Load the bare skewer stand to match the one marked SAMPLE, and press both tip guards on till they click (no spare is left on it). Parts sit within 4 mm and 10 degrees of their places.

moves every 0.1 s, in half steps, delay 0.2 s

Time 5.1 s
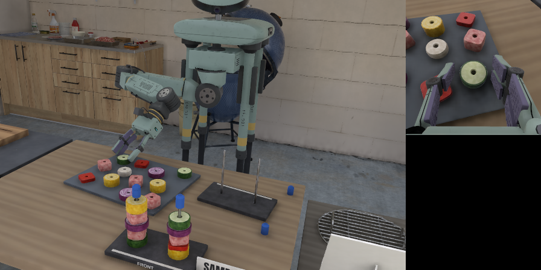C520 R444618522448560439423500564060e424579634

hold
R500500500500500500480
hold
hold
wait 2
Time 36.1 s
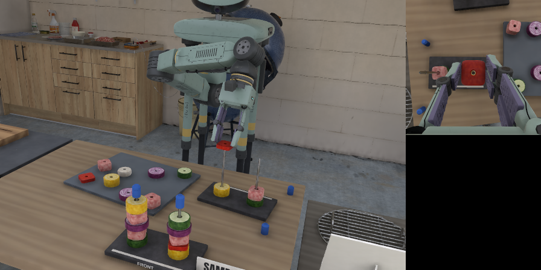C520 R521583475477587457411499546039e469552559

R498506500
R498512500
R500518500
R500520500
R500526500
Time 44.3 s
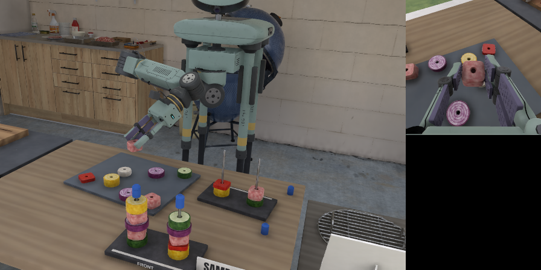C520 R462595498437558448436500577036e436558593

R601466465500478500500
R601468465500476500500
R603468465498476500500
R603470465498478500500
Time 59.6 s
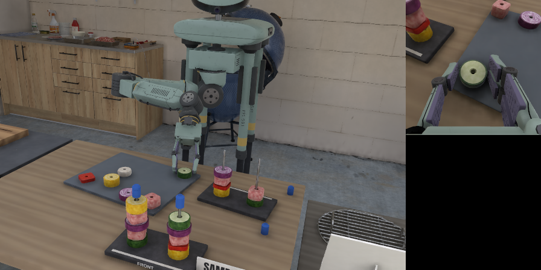C520 R493619503496560420400499505045e425582609

hold
hold
R500486500
R502464498
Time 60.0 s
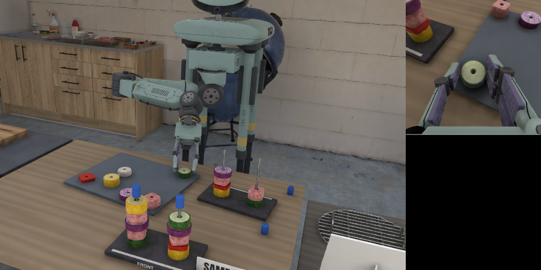C520 R494618503496560420400499505043e425582609

R509436493
R522412484500498500500e516444476
R535402472e522436461
R544402463500496500500e531436450
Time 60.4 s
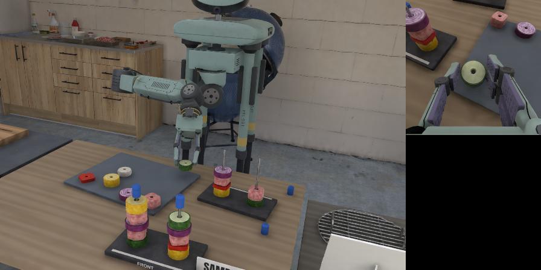C520 R495609502496560420400499505043e426578608

R552410456500496500500e536442442
R557416450498496498500e542450437
R566430441498494498500
R571452432
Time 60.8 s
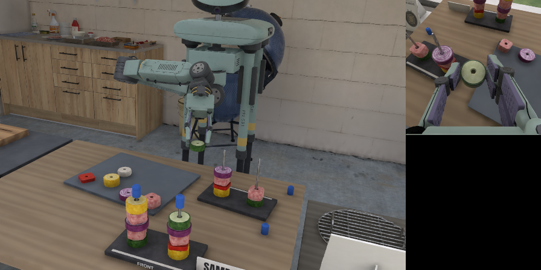C520 R504590494498560420400500502043e432565598

R564474437500496500500e549506414
R555494446e540524423
R534506464498498500500e525520453
R516506484
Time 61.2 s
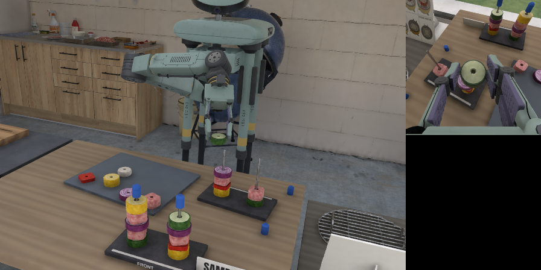C520 R518580481501561421400500499043e442559581

hold
R498500500
hold
hold
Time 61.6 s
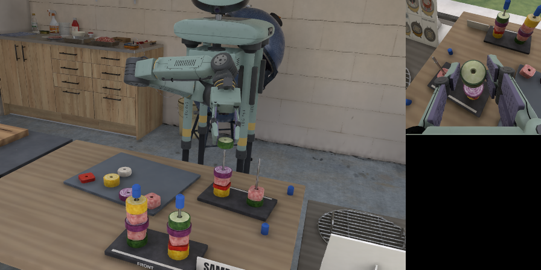C520 R521581478501560420400500498043e446561575

R500506500
R500514500
R500520500
R500522500
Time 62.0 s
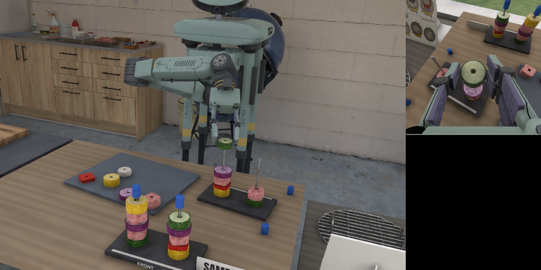C520 R521582477501560420400500498043e446562575

R500526502
R500534500
R500548500
R500558500
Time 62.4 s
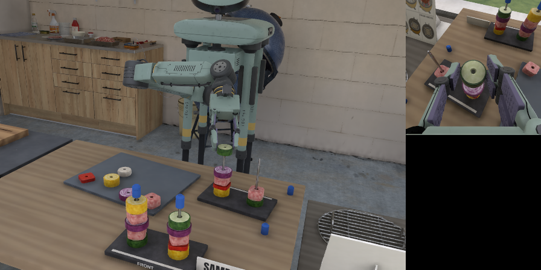C520 R521587478501560420400500498043e445564575

R500548500
R500530500
R500516502
R500508502
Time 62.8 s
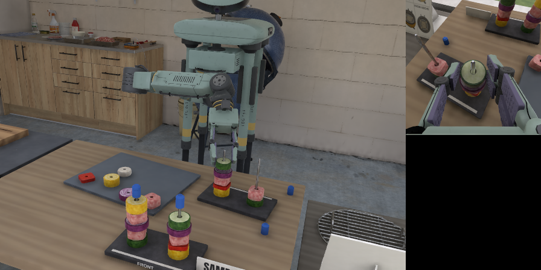C520 R521597477501560420400500498043e444569574

hold
hold
hold
R500500498500500500517
hold
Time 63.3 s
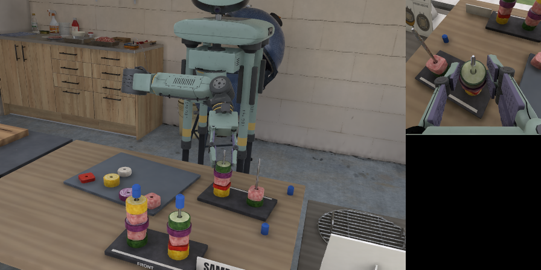C520 R521599478501560420400500498043e443570574

R500500500
hold
hold
hold
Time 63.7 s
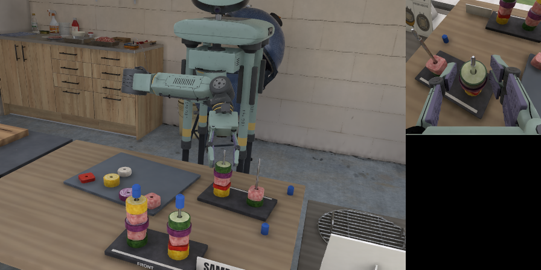C520 R521599477501560420400500498058e443570574

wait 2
R496490517500500500508
R487480534
R462476540500504500500
R431482535502510500500
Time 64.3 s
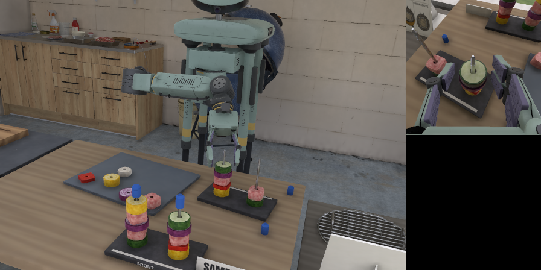C520 R521598479501560420400500498061e443570575

R411492518502514500500
R402502502502514500500
R400512489502516500500e473508547
R404518482502518500500
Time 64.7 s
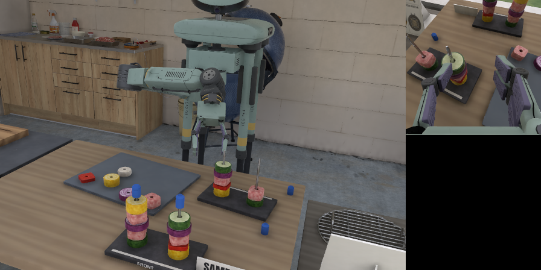C520 R506595486496560420400500506068e435570588

R407522476502518502500
R408526472502516500500
R410528469502518500500
R412530467502518500500
